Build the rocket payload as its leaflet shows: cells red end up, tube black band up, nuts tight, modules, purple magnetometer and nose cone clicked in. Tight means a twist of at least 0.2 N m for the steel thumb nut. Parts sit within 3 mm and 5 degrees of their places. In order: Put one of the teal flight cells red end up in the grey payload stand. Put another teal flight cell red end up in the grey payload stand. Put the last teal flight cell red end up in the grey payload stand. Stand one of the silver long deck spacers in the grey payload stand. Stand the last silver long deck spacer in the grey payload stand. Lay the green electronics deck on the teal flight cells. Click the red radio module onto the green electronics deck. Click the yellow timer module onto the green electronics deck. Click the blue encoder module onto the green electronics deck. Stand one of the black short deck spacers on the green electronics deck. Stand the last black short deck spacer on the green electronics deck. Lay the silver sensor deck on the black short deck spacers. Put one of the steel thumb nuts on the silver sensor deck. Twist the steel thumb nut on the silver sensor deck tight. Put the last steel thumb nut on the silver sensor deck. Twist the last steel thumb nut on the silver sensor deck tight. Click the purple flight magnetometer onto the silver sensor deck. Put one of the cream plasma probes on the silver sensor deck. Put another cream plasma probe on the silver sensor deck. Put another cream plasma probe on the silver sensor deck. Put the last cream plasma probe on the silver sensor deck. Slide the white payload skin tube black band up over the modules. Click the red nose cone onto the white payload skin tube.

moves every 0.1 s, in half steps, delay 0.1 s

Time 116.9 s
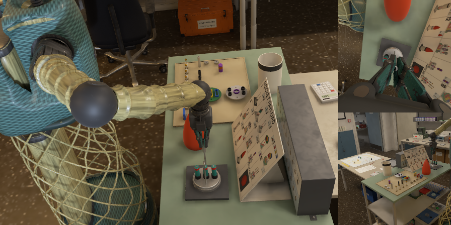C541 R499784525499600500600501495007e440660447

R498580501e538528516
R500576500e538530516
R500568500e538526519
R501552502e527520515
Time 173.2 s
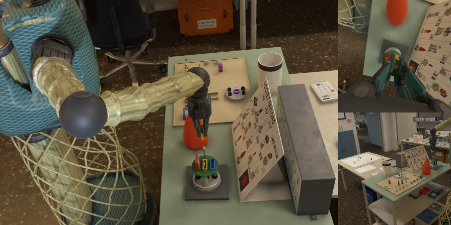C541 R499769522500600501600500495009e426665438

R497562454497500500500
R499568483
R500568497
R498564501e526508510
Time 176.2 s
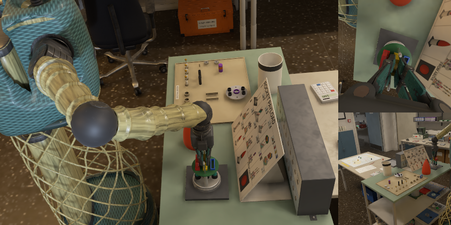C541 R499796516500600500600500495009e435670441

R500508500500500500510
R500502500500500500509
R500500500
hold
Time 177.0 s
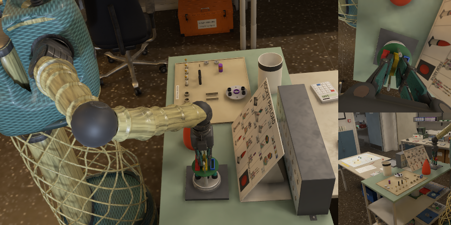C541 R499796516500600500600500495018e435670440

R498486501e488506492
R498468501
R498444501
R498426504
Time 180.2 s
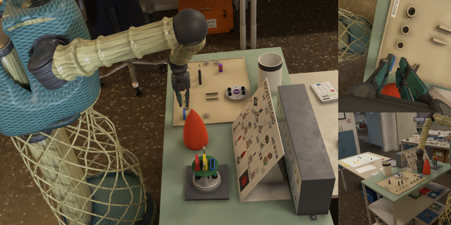C541 R478811620500600500600500499018e497668538

R500504500
hold
hold
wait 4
R498506488500500500510
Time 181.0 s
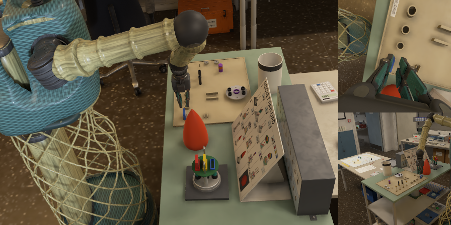C541 R478812620500600500600500499018e497668538

R495516478
R496530475
R497538480
R497536490e506530498
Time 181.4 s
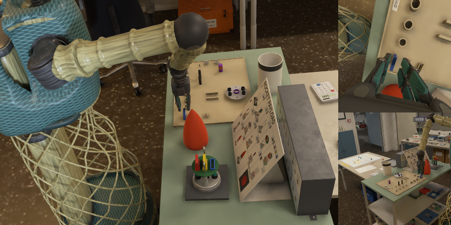C541 R478818615500600500600500499028e498672536

R499528498e505524503
R500516500e502518503
R498508501
hold
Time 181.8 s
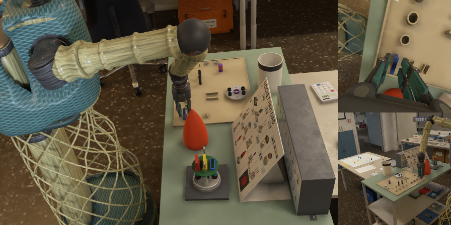C541 R478822615500600500600500499028e499676536

hold
R500500500
hold
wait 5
R500500500498502501472
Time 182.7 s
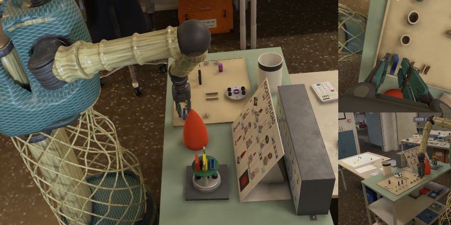C541 R478822615500600500600500499028e499676536

hold
R498500501500500500500
hold
hold
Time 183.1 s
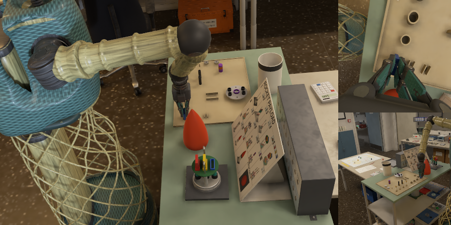C541 R478822615500600500600500498009e499676536

hold
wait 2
R500484500
R500466500
R500438500e488450484
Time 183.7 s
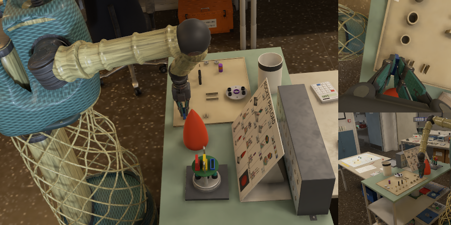C541 R478819615500600500600500498009e498673536

R500414500e480434475
R502396496e473422466
R503394490e468420456
R505394478e462424443
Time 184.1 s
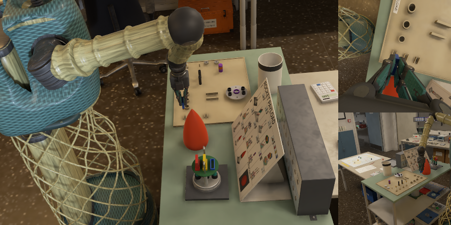C541 R478798614500600500600500498009e493657528

R510398464e456430428
R516404449500502500500e450438414
R518414435e446450405
R522426424e442462395
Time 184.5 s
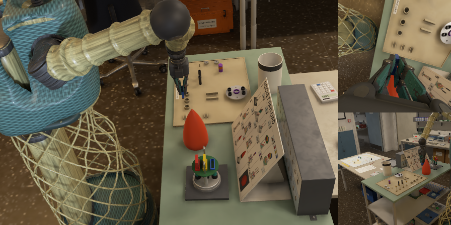C541 R481777604501600501600499498009e482643510

R524436415e438474393
R528446409498502501500e434486391
R528458404e433496393
R529468398e432506395
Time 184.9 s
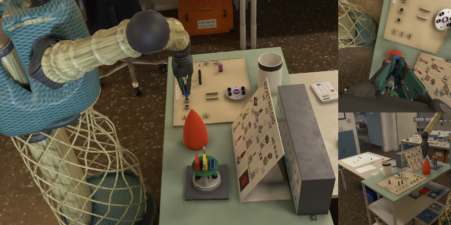C541 R487765584500600501600500497009e468640486

R528474396e432514398
R529484395e431522404
R531490394498502501500e432528414
R531496394e431534417
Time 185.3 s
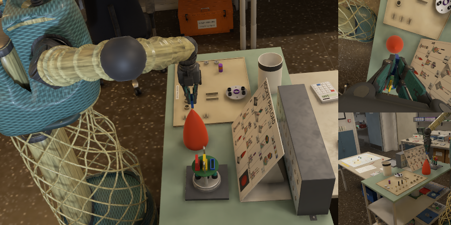C541 R493761562500600501600500496009e452645464

R531502394e434542420
R531510394e439546429
R531516394497502500500e440544438
R529522395e444550442
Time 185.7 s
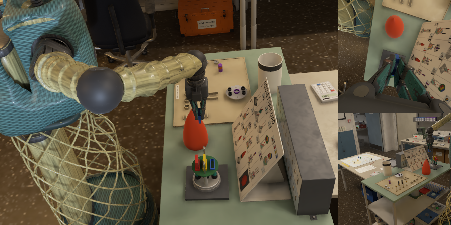C541 R499763539500600501600500496009e438654448

R529530398e449552449
R527542405e461548460
R524552417e472544471
R515560448e496534488
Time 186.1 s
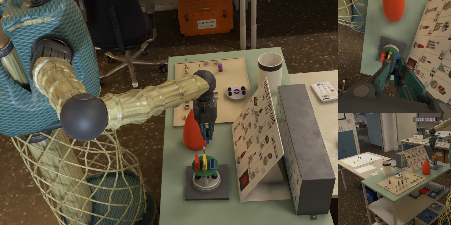C541 R505771519500600501600500495009e429665439

R504568476e514520502
R501572494e527512512
R500570500e527510512
R500552500e524512511
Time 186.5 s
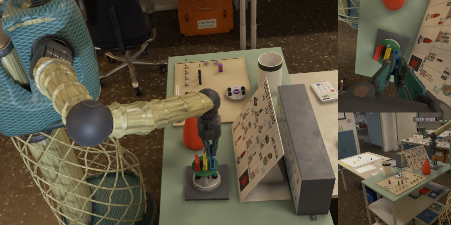C541 R506786516500600500600500495009e434668441

R499532498
R497516500
R498508501
hold
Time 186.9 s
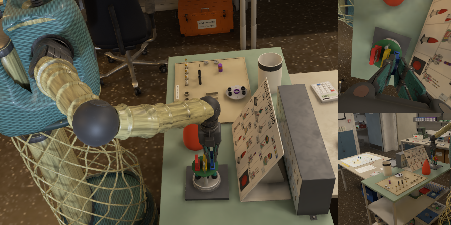C541 R506791515500600500600500495009e436669441

hold
hold
hold
hold
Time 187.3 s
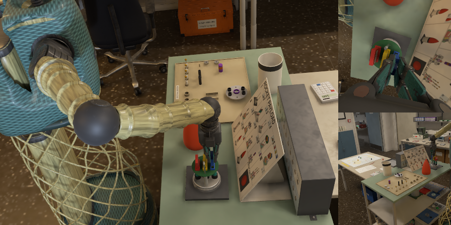C541 R506791515500600500600500495009e436669441

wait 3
R498502501
R500506503500502500500
R500508503
R498508501
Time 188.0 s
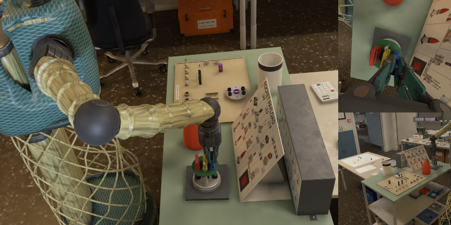C541 R506792516500600500600500494009e437670442

R498508501
R500510500
R498512501
R498512501
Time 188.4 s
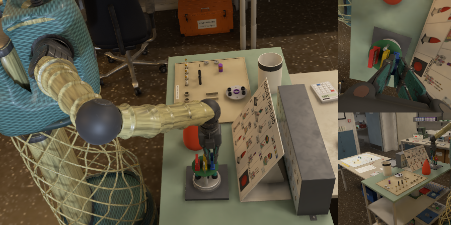C541 R506794516500600500600500494009e438670442

R498516501
R498518501
R498520501
R498518501
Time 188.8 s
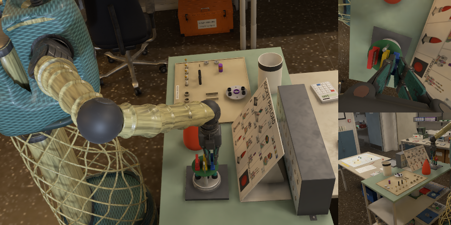C541 R506796516500600500600500494009e439670443

hold
hold
R498508501501500502510
R498500501501500502509
